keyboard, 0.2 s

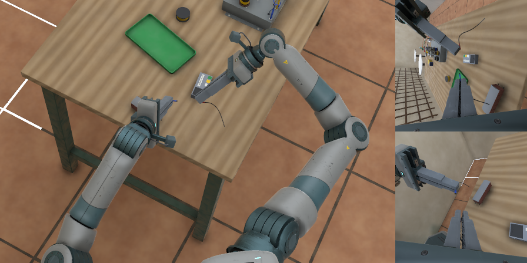R 143 1551 900, -71 62 -34, 10 56 82, 4. L 48 1546 878, 37 52 77, 2 82 -57, 2. Camera 1714, 8 89 45, 100 -9 0

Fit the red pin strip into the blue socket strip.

R> a17 r4 s3 q2 j3 x4 L> x1
